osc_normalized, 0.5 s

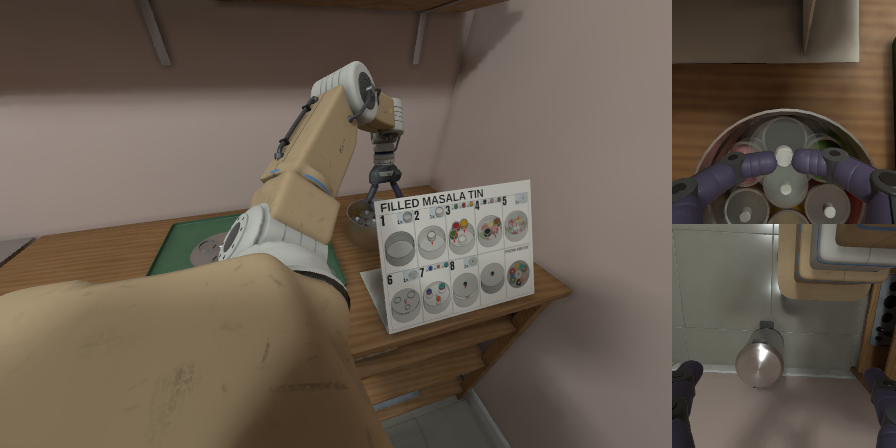R 273 -212 125, 0 0 -100, 0 100 0, 126, tips 0 -74 146, 0 74 147. L 347 613 125, 1 -28 -96, -100 -3 0, 9, tips 0 14 130, 0 -13 130. Base. Head 75 35. Camera 46 87 501, 22 78 -58, 96 -27 0

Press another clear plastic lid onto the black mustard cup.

[-0.001, 0.001, 0.000, 0.000, 0.000, 0.000, -1.00, 0.000, 0.000, 0.000, 0.000, 0.000, 0.000, 0.004, 0.009, -0.391, 0.000, 0.000, 0.000, 1.00, 0.000, 0.000, 0.000, 0.000, 0.000, 0.000, 0.000, 0.000, 0.000, 0.000, 0.000]
